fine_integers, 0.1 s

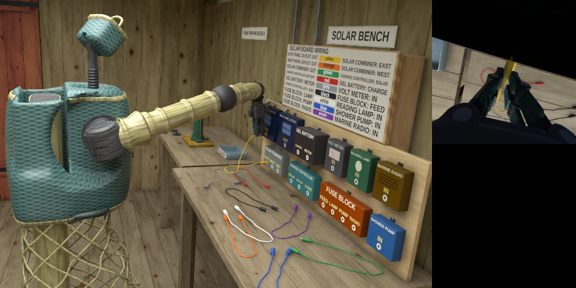R 926 232 237, 15 -2 -99, -8 -100 1, 14. Base. Camera -95 -1675 726, 36 90 -26, 93 -36 5
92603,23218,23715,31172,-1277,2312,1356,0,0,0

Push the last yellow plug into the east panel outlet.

93033,23257,23691,31195,-1193,2590,0,-7,1,3
